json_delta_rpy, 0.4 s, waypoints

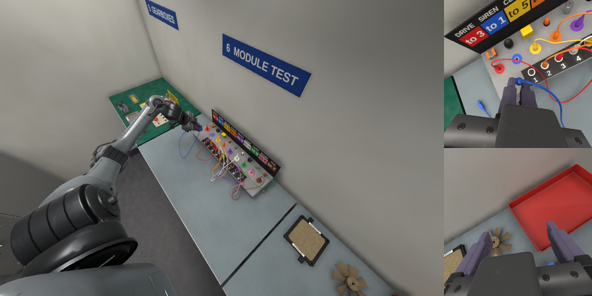R 453 -431 223, 68 -30 -67, -41 -91 0, 94. L 484 603 156, 55 -7 -83, -56 -77 -31, 11. Base. Head 50 55. Camera 206 56 802, 37 44 -82, 77 -64 0

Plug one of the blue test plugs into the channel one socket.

{"right": {"position": {"x": 0.1, "y": 0.3, "z": 0.2}}, "left": {"position": {"x": -1.2, "y": -19.8, "z": -42.7}, "rotation": {"roll": -14.4, "pitch": 10.3, "yaw": 19.4}, "grip": 0.00}}
